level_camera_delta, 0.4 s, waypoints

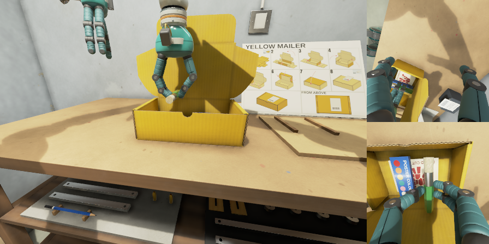R -20 55 378, 1 100 1, -99 1 12, 15, tips 0 -14 145, 12 18 146, -12 18 146. L -225 -52 441, 0 100 0, -29 0 96, 126, tips 0 75 145, 12 -74 147, -12 -74 146. Base. Head 10 20. Camera 158, 0 34 94, 100 0 0

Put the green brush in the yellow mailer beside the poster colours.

R501568503500500500485t500513494i500489496m500489496 L500500500t500499500i500500500m500500501 B500500500
